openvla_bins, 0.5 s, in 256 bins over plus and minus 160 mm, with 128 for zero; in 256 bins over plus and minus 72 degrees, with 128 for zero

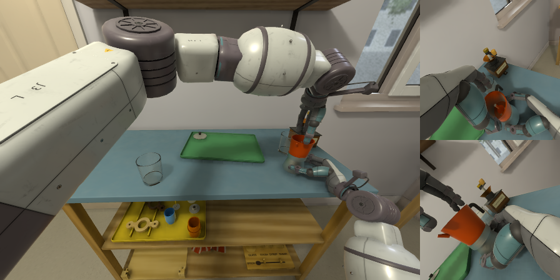R 382 99 624, -70 -15 70, 70 -34 62, 66, tips 21 13 153, 33 96 155, 9 101 155. L 373 -27 560, 1 89 46, -38 43 -82, 89, tips 21 -3 153, 34 -112 155, 9 -112 155. Camera 1303, 0 -88 -47

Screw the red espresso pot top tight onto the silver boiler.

128 128 128 128 128 128 108 128 128 128 128 128 128 128 128 128 128 139 133 128 56 90 190 128 128 128 128 128 128 128 128 128
